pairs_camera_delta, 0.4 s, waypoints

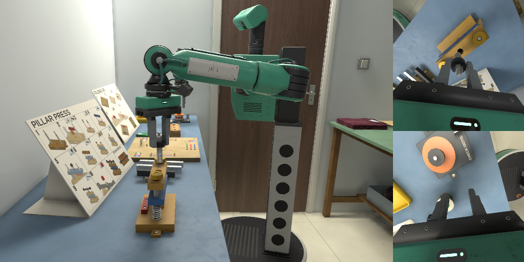R -108 -163 1928, -1 97 24, 97 7 -25, 40. L -98 28 780, -2 97 24, -74 15 -65, 29. Base. Camera 431, 2 -97 -24

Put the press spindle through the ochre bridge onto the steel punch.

R: position x=+0 y=+0 z=+0 | L: position x=-1 y=+4 z=-4 rotation rx=-0.2 ry=-1.1 rz=-0.3 grip=-28 | base forward=+0 left=+0 turn_left=+0.0
